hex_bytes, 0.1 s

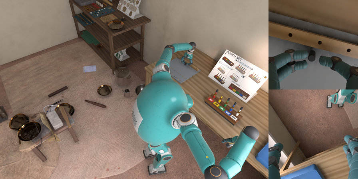R 581 1068 446, 0 100 0, -21 0 98, 126, tips 0 -75 146, 12 74 147, -12 74 147. L 545 1280 1492, -5 100 4, 76 6 -65, 21, tips 0 20 130, 12 -19 131, -12 -18 131. Base. Camera 1306, 0 75 66, 100 0 0

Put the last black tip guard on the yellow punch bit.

8008008008008008000008008008008008008008008008007F980181C800800800D53800800800800800800800800800800800800
